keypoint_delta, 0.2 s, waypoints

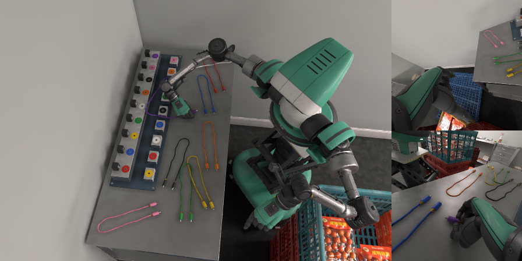R -48 1412 966, 44 88 17, 38 0 -93, 3, tips 18 33 106, 18 59 108, 6 44 74, -10 40 66, -22 39 60. L 201 1096 302, 0 100 0, 86 0 51, 72, tips 15 12 123, 16 -105 124, 6 -43 74, -10 -40 66, -22 -39 60. Base. Camera 1412, -2 86 52, 100 2 0

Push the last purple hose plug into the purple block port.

R500500500502500496498500505t504527481i506476480m500500497r500500497l501500497 L500500500496500498504500503t500500500i500500500m500500500r500500501l500500500 B500500500
